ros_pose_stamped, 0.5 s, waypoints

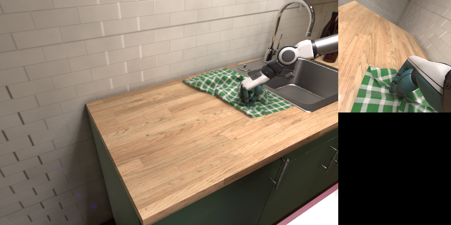R 780 -47 17, 0 1 -100, 46 89 1, 0, tips 14 37 126, 17 51 125, 6 44 71, -10 40 63. Camera 214 649 555, 72 -40 -57, -49 -87 0
pose: {position: {x: 0.7800, y: -0.0470, z: 0.0170}, orientation: {x: -0.235, y: -0.972, z: -0.003, w: 0.001}}
gripper: {position: 0.0000}
thumb: {thumb_x: 0.0144, thumb_y: 0.0368, thumb_z: 0.1255}
index: {index_x: 0.0166, index_y: 0.0509, index_z: 0.1254}
middle: {middle_x: 0.0064, middle_y: 0.0436, middle_z: 0.0706}
ring: {ring_x: -0.0099, ring_y: 0.0404, ring_z: 0.0627}

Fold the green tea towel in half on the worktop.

pose: {position: {x: 0.7722, y: -0.0260, z: 0.0511}, orientation: {x: -0.235, y: -0.972, z: -0.003, w: 0.001}}
gripper: {position: 0.0002}
thumb: {thumb_x: 0.0174, thumb_y: 0.0598, thumb_z: 0.1165}
index: {index_x: 0.0206, index_y: 0.0309, index_z: 0.1164}
middle: {middle_x: 0.0064, middle_y: 0.0437, middle_z: 0.0648}
ring: {ring_x: -0.0099, ring_y: 0.0414, ring_z: 0.0571}
